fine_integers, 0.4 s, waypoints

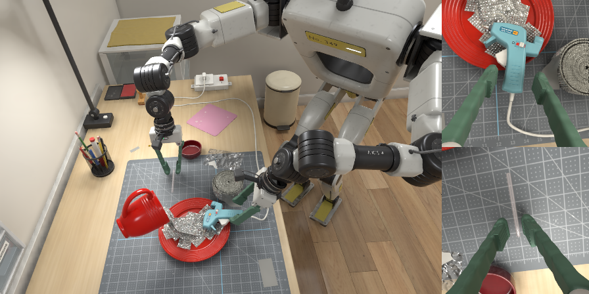R 749 -239 34, 15 16 -97, 71 -71 -1, 19. L 749 56 68, 29 -44 -85, -84 -55 0, 53. Camera 1135 389 837, -50 -50 -70, -67 74 -5
74932,-23902,3363,-28023,-11589,-3119,1928,74877,5586,6799,24552,-13274,6989,5269

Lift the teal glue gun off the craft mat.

74935,-23920,1260,-28308,-11752,-2464,1928,74879,5616,4739,24558,-13249,7029,5269
